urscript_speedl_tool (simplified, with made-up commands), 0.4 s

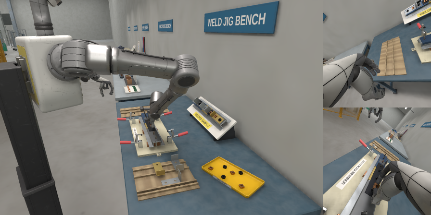R -76 558 1143, -1 100 1, -23 -1 97, 4, tips 17 37 122, 19 66 123, 7 49 68, -11 46 60. L -439 463 1533, 0 100 0, -72 0 -70, 50, tips 13 -18 134, 26 -83 136, 7 -84 136, -11 -44 71. Base. Camera 649, -1 36 93, 100 3 0

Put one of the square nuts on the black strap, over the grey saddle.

right: speedl(in_tool([-0.003, -0.003, 0.001, 0.00, 0.00, 0.00]), a=5)
right: rq_move(255)
right: set_thumb([0.000, 0.000, 0.000])
right: set_index([0.000, 0.000, 0.000])
right: set_middle([0.000, 0.000, 0.000])
right: set_ring([0.000, 0.000, 0.000])
left: speedl(in_tool([0.000, 0.000, 0.000, 0.00, 0.00, 0.00]), a=5)
left: rq_move(133)
left: set_thumb([0.000, 0.000, 0.000])
left: set_index([0.000, 0.000, 0.000])
left: set_middle([0.000, 0.000, 0.000])
left: set_ring([0.000, 0.000, 0.000])
set_base([0.000, 0.000, 0.000])
